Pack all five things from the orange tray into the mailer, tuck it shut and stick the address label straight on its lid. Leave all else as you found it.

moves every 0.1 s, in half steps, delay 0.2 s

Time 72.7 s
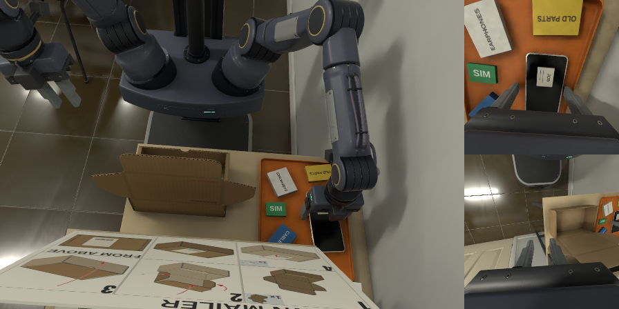C559 R429654364522597494597477496031e407615444 L569720334500600500600500504088e561632407

L499498503500500500474
hold
hold
hold
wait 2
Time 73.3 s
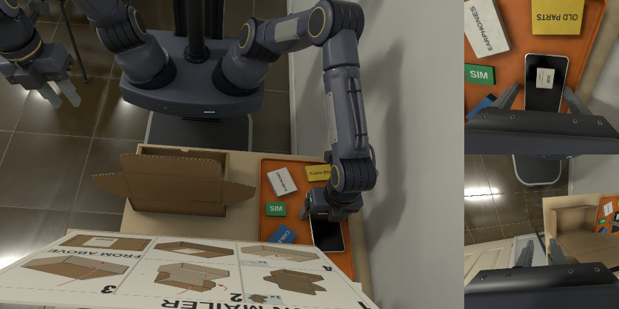C559 R429654365522597494597477496031e407615444 L569721334500600500600500504085e561633407

hold
hold
L498468501
L493438504500498500500
L473422513499486498500
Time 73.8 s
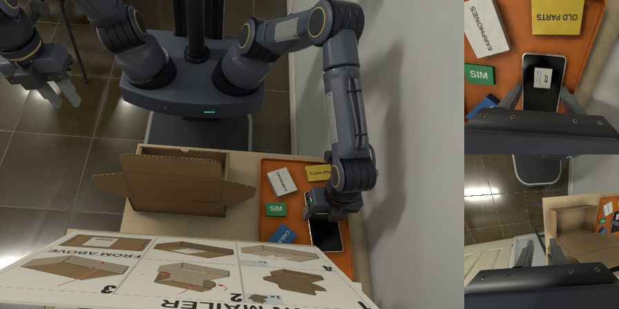C559 R429654364522597494597477496031e407615444 L569720334500600500600500504074e561633407

L449430523500474500500
L432448530500468500500
L426470535500464500500
L422480537500462500500
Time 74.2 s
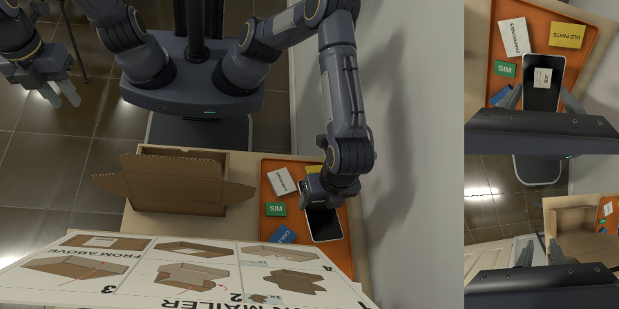C559 R429654365522597494597477496031e407615444 L562706337500600500599500517074e558627412

L422482537500462500500
L420482536500462500500
L421482535500462500500
L422484532501462502500
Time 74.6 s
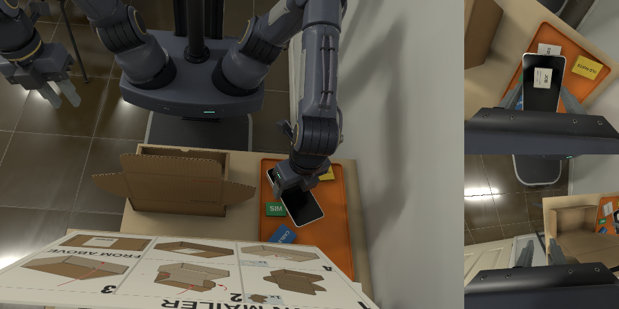C559 R429654365522597494597477496031e407615444 L546702345501600500590499544074e553621419

L423484530501462502500
L419486525500460500500
L418488519500462500500
L419492512498462501500
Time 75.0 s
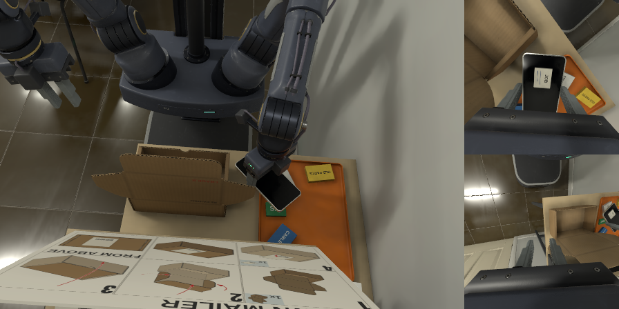C559 R429654364522597494597477496031e407615444 L529699351500600500574499567074e548618424

L416494506498460501500
L415496500500460500500
L415496496500462500500
L412498495500462500500
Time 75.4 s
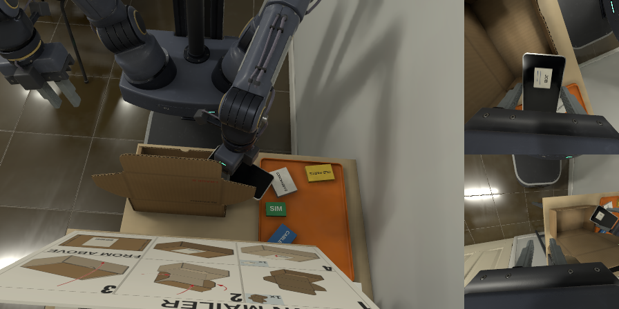C559 R429654365522597494597477496031e407615444 L511698353501600500552500585074e541617423

L412498495498462501500
L412498495498462501500
L418498497498462501500
L431498497501468502500
